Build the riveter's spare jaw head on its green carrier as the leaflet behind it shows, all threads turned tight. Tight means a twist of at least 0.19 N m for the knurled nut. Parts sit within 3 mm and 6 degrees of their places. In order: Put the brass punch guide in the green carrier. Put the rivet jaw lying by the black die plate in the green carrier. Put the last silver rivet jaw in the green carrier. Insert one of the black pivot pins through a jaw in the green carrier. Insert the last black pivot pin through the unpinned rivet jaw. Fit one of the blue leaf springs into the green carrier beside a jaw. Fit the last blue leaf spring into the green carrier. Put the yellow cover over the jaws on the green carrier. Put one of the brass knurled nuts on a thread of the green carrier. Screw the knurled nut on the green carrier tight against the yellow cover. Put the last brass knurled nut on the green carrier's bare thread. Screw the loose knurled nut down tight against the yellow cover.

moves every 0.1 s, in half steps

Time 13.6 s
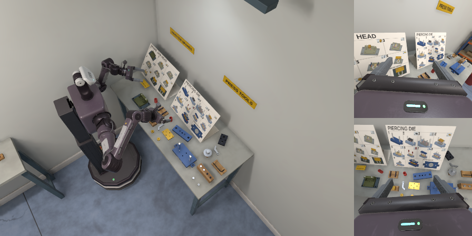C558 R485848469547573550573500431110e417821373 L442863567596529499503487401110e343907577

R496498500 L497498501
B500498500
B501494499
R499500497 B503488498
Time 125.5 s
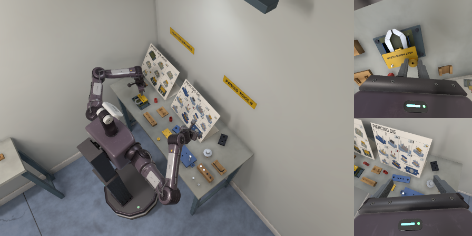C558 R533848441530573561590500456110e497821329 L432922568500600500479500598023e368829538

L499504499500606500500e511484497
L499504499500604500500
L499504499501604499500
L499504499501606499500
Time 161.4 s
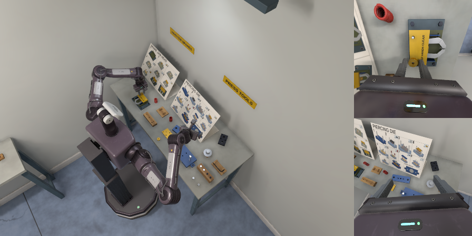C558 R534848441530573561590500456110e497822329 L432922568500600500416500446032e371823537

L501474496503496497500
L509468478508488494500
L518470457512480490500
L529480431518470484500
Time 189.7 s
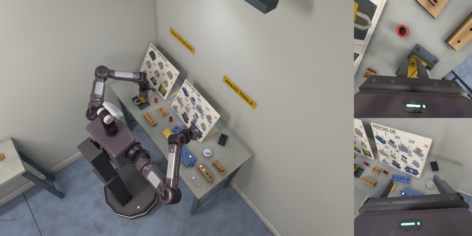C558 R534848441530573561590500456110e498823330 L442923556501600501463501407022e375824537

L497500497501610501500
L497500497501606501500
L497500497501572501500
L497500497500528500500
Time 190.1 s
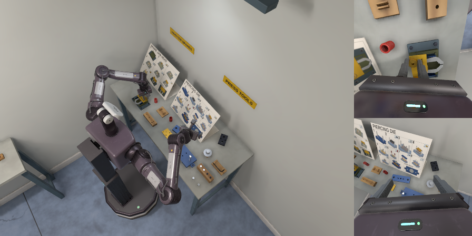C558 R534848441530573561590500456110e498823330 L442923556501600501407501464022e375823537

hold
hold
L497500497500500500510
hold
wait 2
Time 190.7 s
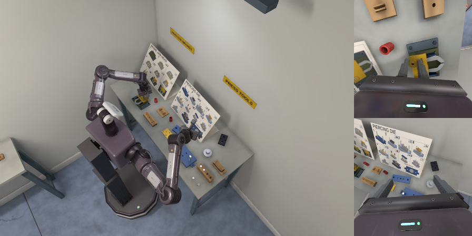C558 R534848441530573561590500456110e498823330 L442923555501600501406501466029e375823536

hold
hold
L499498501500482500500
L499498501500440500500
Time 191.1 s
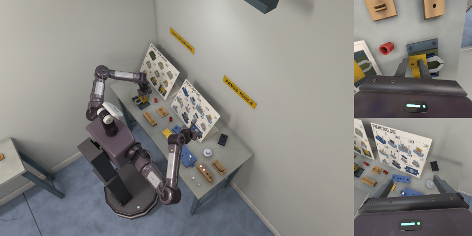C558 R534848441530573561590500456110e498823330 L442923555500600501408501461032e375823537

L497498500500406500500
L497498500500392500500
L499500499499390499500
L499500499500390497500
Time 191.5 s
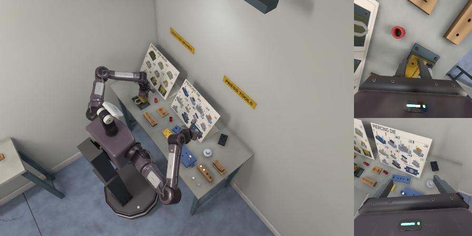C558 R534848441530573561590500456110e498823330 L442923555500600500461500408032e374828538

L497498500501390499500e500514503
L499498499500390500500
L499498499500392500500
L499500499500392500500e506500500
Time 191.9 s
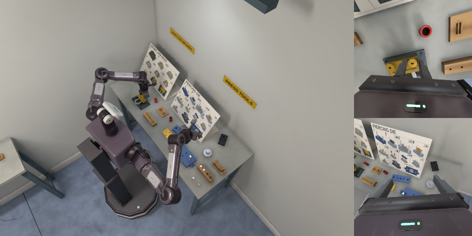C558 R534848441530573561590500456110e498823330 L442923555500600501532500405032e373831538

L497500500501392499500
L499498499501390499500e504492498
L497498497499390499500
L499496499499392499500e506500500
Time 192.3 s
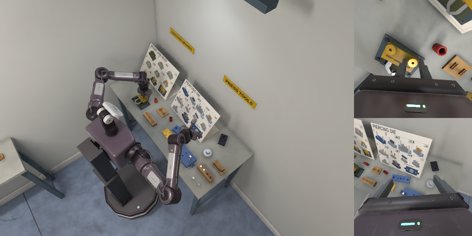C558 R534848441530573561590500456110e498823330 L442922555500600501595500469032e373830538

L497500500500390500500e506498500
L499498499500390500500
L499498499501390499500e506500500
Re497492500 L497500500501390499500e504496498
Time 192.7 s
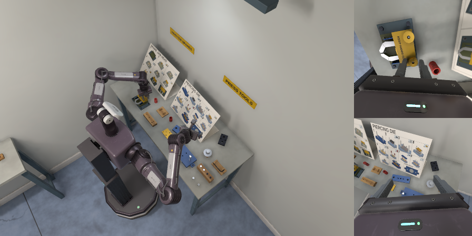C558 R534848441530573561590500456110e498823330 L442922555500600501592500540032e373830538

L499498499500392500500
L499498499499390499500e506498500
L497500500499390499500
L499498499500392500500e506500500
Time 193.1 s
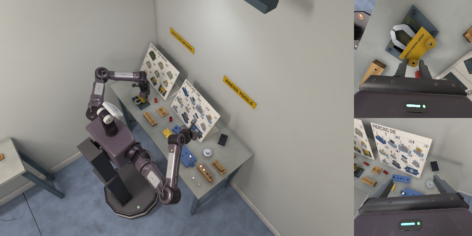C558 R534848441530573561590500456110e498822329 L441922556500600501532499595032e373830538

L497500497500390500500e507494498
L499498499501390499500
L499498499501390499500e503500500
L497500500499390499500
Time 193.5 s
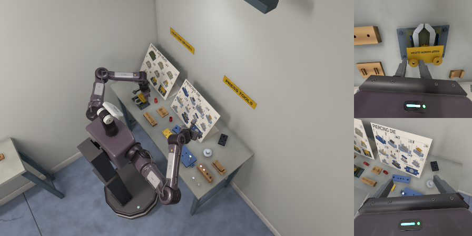C558 R534848441530573561590500456110e498822329 L441923555500600501443499582032e373830538

L497498500499408499500e501506501
L497498500500450500500
L499498499
hold
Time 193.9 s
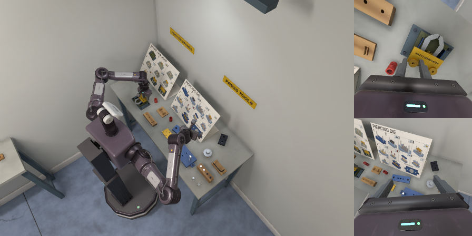C558 R534848441530573561590500456110e498822329 L442922556500600501414499551032e373831538

hold
L497500497500500500468
hold
hold
hold
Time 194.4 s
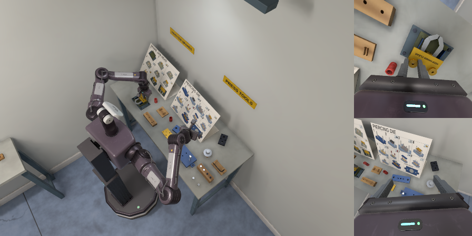C558 R534848441530573561590500456110e498822329 L441923555499600501414499551023e373831538

L500498500
hold
L500498500500518497500
L500498500500560500500
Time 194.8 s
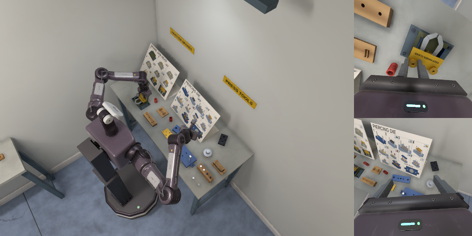C558 R534848441530573561590500456110e498822329 L441923556500600501420500561022e373831538

L499498499500594500500e511484497
L499498499500608500500
L500498497500610500500
L500498497500610500500e513482495
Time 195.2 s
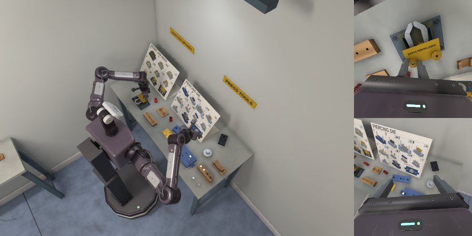C558 R533848441530573561590500456110e498822330 L441923556500600500488500599022e374828538

L500498497500610500500
L500498497500610500500
L501498496501610501500e507494498
L501498496501610501500
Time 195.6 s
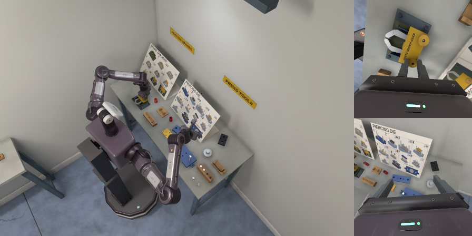C558 R533848441530573561590500456110e498822330 L441923556500600501557499582022e375824537

L500498494500610500500e504504501
L500498494499610501500
L500498494499610501500e504504501
L500498494499612501500
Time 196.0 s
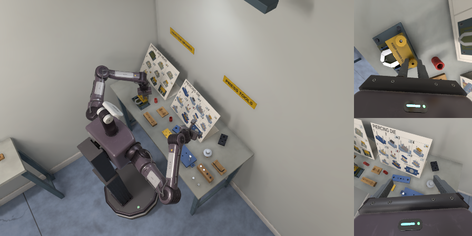C558 R533848441530573561590500456110e498822329 L441923556500600501599500513022e375824537

L498498493499610501500e506502500
L498498493499610501500
L497498494499610501500e506500500
L497498494499610501500e504504501
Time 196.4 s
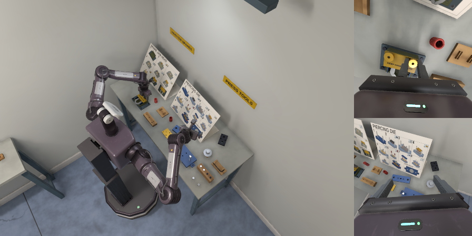C558 R534848441530573561590500456110e498822329 L442923556501600501576500435022e375824537

L497498494501610501500
L497498494501610501500e507506501
L497498494500610503500
L496498496500610503500e506502500
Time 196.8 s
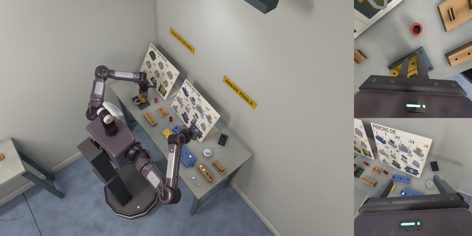C558 R534848441530573561590500456110e498822329 L442923556500600501492501400022e375824537

L496498496500610503500
L496498496499608501500e504504501
L497498497499608501500
L497498497499610501500
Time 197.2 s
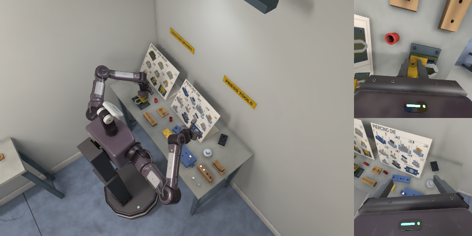C558 R534848441530573561590500456110e498822329 L442923556501600501422501438022e375824537

L497498497500594500500
L497498497501550501500
L497498497501514501500
hold
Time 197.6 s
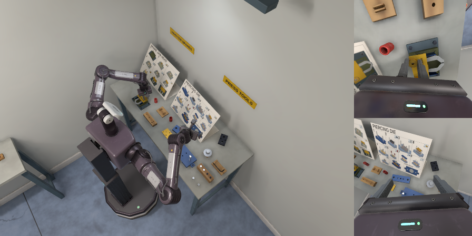C558 R534848441530573561590500456110e498822329 L442923556501600501406501467022e376822536

hold
L497498497500500500510
hold
hold
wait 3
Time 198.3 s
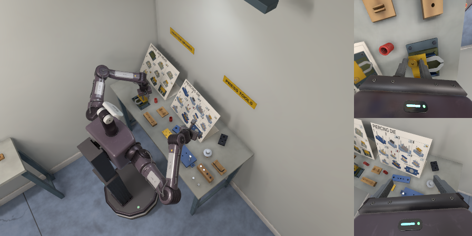C558 R534848441530573561590500456110e498822329 L441923555500600501406501467032e375822536

L499500501500482500500
L499500501500440500500
L497500500499406499500
L497498500499392499500
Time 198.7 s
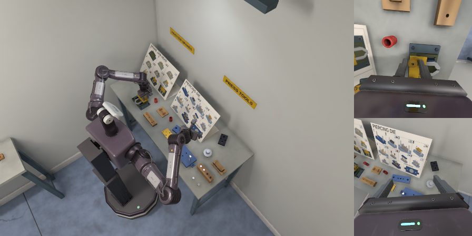C558 R534848441530573561590500456110e498822329 L442923555500600500426501433032e375824537

L497498500500390500500
L499498499500390500500
L499500499501390499500
L497500500501390499500e500514503
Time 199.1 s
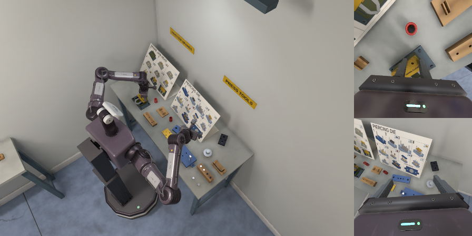C558 R534848441530573561590500456110e498822329 L442923555500600501500501400032e373829538

L497498500500392500500
L499498499499392499500e506500500
L499500499500390497500
L499498499501390499500e503502500
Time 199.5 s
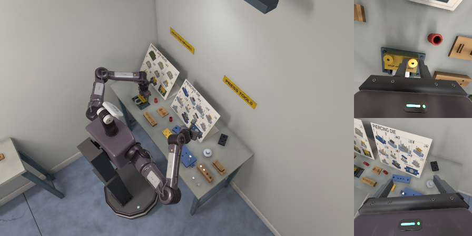C558 R534848441530573561590500456110e498822329 L442923556501600501574500433032e373830538

L497498497500390500500e506498500
L499498499500392500500
L499498499500392500500e506498500
L497500500500390500500e507494498
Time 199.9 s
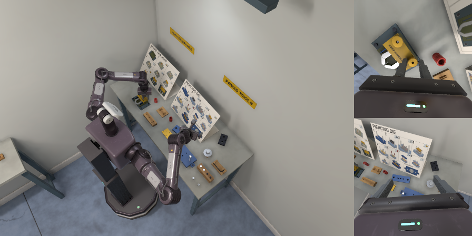C558 R534848441530573561590500456110e498822330 L441923555500600501600500509032e373830538

L499498499501390499500
L499498499500390497500e503498500
L497498500499390499500
L499498499500390500500e510492498
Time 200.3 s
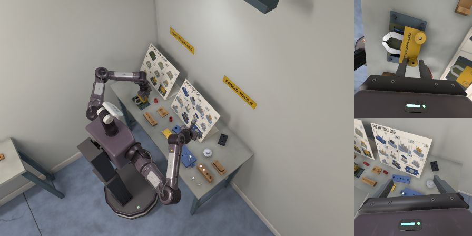C558 R534848441530573561590500456110e498822330 L442922556500600501561499580032e373830538

L497500497500390500500
L499498499500392497500e503502500
L497500500499390499500e503498500
L497498500500390500500
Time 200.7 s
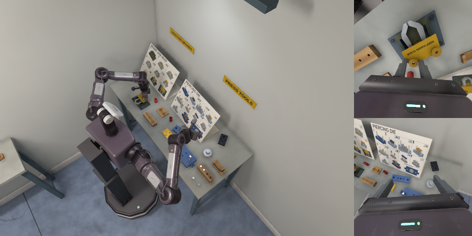C558 R534848441530573561590500456110e498822330 L441923555500600501493499600032e373830538

L499498499500390500500e506500500
L499500499499390499500e504494498
L499498499501408499500
L496498499500450500500
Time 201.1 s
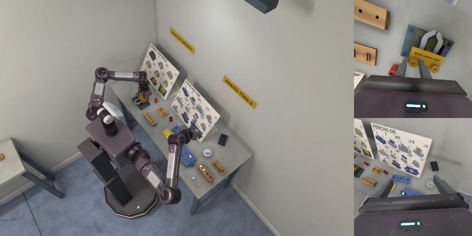C558 R534848441530573561590500456110e498823330 L442923556500600500422500563032e373830538

hold
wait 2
L499498499500500500468
hold
hold
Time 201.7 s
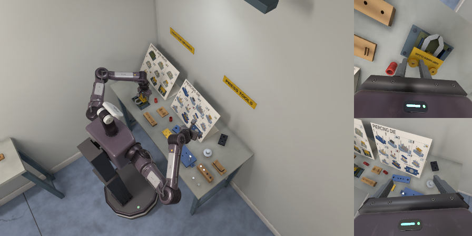C558 R534848441530573561590500456110e498823330 L441922555500600500414500552032e373830538

hold
hold
hold
L499500499501518499500
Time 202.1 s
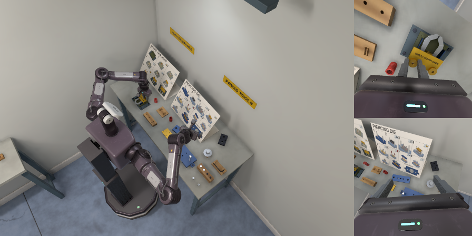C558 R534848441530573561590500456110e498823330 L441922556500600500415500553023e373830538

L499500499501558499500
L499500499500592500500
L500500497500604503500e514482497
L500500497501604501500
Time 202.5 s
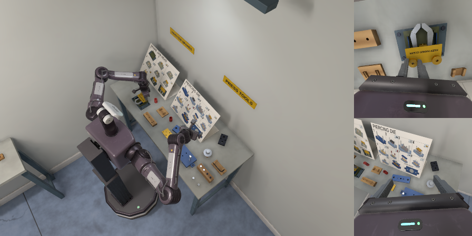C558 R533848441530573561590500456110e498822330 L441922556500600501467499594023e374828538

L500500497500604500500e513480495
L500500497500606500500
L500500497500606500500
L500500497500606500500e506500500
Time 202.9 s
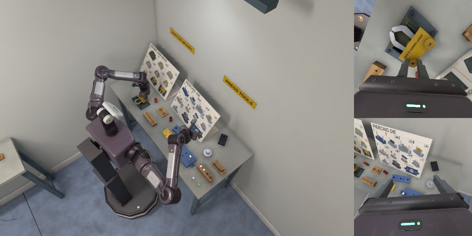C558 R533848441530573561590500456110e498822330 L441922556500600501544499590022e375824537

L501500496500606500500
L498500496500606500500e506502500
L498500496500606500500
L498500496500606500500e506500500
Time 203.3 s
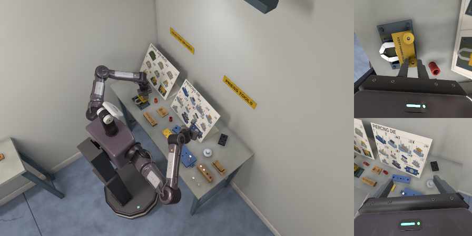C558 R534848441530573561590500456110e498823330 L441922556500600501595499531022e375824537

L498500496501606501500e504504501
L498500496501606501500e503510503
L498500496499606501500
L497500494499606501500
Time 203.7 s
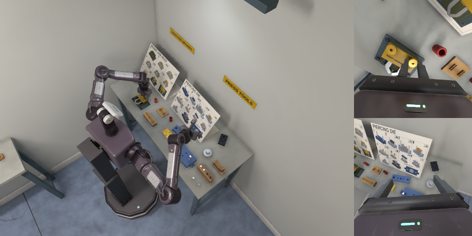C558 R533848441530573561590500456110e498822330 L442922556501600501592500462022e375824537

L497500494500604503500e504504501
L497500494501604501500
L497500494500606500500e504506501
L497500494500608503500
